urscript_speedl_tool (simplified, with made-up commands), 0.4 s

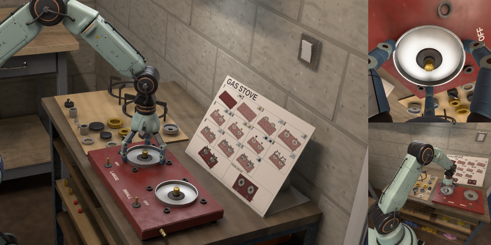R -63 920 1556, 1 100 -1, -84 1 55, 117, tips 0 -68 147, 58 33 147, -57 32 147. Base. Camera 988, 3 46 89, 100 -7 0

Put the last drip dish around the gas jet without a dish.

speedl(in_tool([0.000, 0.001, 0.004, 0.00, 0.00, 0.00]), a=5)
rq_move(29)
set_thumb([0.000, -0.045, -0.003])
set_index([0.056, 0.033, -0.003])
set_middle([-0.058, 0.035, -0.002])
set_base([0.000, 0.000, 0.000])
